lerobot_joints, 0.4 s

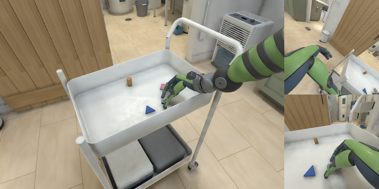R joints 3 55 0 95 -24 -16 42, 769 -109 701, 15 58 -80, 97 -25 0, 22, tips 16 13 147, 15 66 144, 6 35 79. L joints -19 -2 -35 146 -4 -20 50, 520 296 921, 53 -58 -61, -63 -76 18, 118, tips 15 27 141, 23 -110 144, 6 -110 144. Torso joints 350. Camera 368 115 1171, 69 -22 -69, -35 -94 -5
{"right_j1.pos": 2.5, "right_j2.pos": 54.8, "right_j3.pos": -0.2, "right_j4.pos": 95.2, "right_j5.pos": -23.7, "right_j6.pos": -15.8, "right_j7.pos": 41.6, "right_grip.pos": 19, "right_thumb_x.pos": 16.3, "right_thumb_y.pos": 13.1, "right_thumb_z.pos": 146.5, "right_index_x.pos": 15.1, "right_index_y.pos": 66.4, "right_index_z.pos": 143.6, "right_middle_x.pos": 6.0, "right_middle_y.pos": 34.5, "right_middle_z.pos": 78.8, "left_j1.pos": -19.4, "left_j2.pos": -2.4, "left_j3.pos": -35.4, "left_j4.pos": 146.4, "left_j5.pos": -3.6, "left_j6.pos": -20.3, "left_j7.pos": 50.1, "left_grip.pos": 100, "left_thumb_x.pos": 15.1, "left_thumb_y.pos": 27.5, "left_thumb_z.pos": 140.9, "left_index_x.pos": 23.2, "left_index_y.pos": -110.2, "left_index_z.pos": 143.8, "left_middle_x.pos": 6.1, "left_middle_y.pos": -110.3, "left_middle_z.pos": 143.7, "t1.pos": 349.6}

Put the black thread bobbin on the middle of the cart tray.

{"right_j1.pos": 2.6, "right_j2.pos": 55.0, "right_j3.pos": -0.2, "right_j4.pos": 95.1, "right_j5.pos": -23.7, "right_j6.pos": -15.9, "right_j7.pos": 41.5, "right_grip.pos": 15, "right_thumb_x.pos": 14.8, "right_thumb_y.pos": 18.3, "right_thumb_z.pos": 146.5, "right_index_x.pos": 15.1, "right_index_y.pos": 62.3, "right_index_z.pos": 143.6, "right_middle_x.pos": 6.6, "right_middle_y.pos": 33.5, "right_middle_z.pos": 80.4, "left_j1.pos": -19.4, "left_j2.pos": -2.4, "left_j3.pos": -35.4, "left_j4.pos": 146.4, "left_j5.pos": -3.7, "left_j6.pos": -20.3, "left_j7.pos": 50.1, "left_grip.pos": 100, "left_thumb_x.pos": 15.1, "left_thumb_y.pos": 27.5, "left_thumb_z.pos": 140.9, "left_index_x.pos": 23.2, "left_index_y.pos": -110.2, "left_index_z.pos": 143.8, "left_middle_x.pos": 6.1, "left_middle_y.pos": -110.3, "left_middle_z.pos": 143.7, "t1.pos": 349.6}
